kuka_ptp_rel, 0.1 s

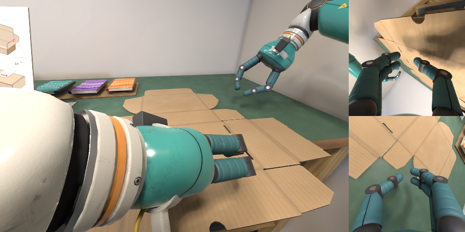R joints 53 46 -10 65 -96 98 146, 557 -289 919, 5 61 -79, 68 56 47, 14, tips 0 -16 145, 12 15 146, -12 15 147. L joints 30 21 -49 133 -160 71 149, 322 -94 895, 40 -71 -58, 41 70 -58, 27, tips 0 23 146, 12 -22 146, -12 -22 147. Torso joints 474. Base. Head -9 30. Camera 197 -15 1052, 85 -14 -50, -16 -99 0

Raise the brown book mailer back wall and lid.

R: PTP_REL {A1 0.64, A2 -0.64, A3 1.07, A4 -3.30, A5 1.58, A6 0.02, A7 -0.27}
R: GRIP(14.2)
L: PTP_REL {A1 -0.14, A2 -0.31, A3 -0.45, A4 -0.66, A5 -0.59, A6 -0.79, A7 0.03}
L: GRIP(27.9)
